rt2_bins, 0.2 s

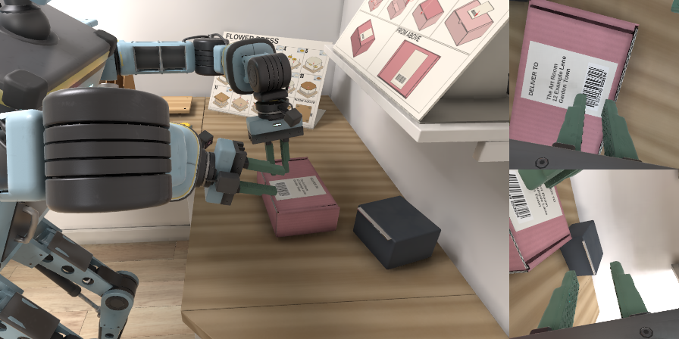R 537 -64 155, 95 16 -28, 27 5 96, 36. L 556 49 113, 14 -15 -98, -97 -20 -11, 19. Base. Camera 489 -612 517, 2 85 -53, 100 -1 2

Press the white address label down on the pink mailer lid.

0 128 128 128 128 128 128 173 120 149 149 128 129 128 190 128 128 128
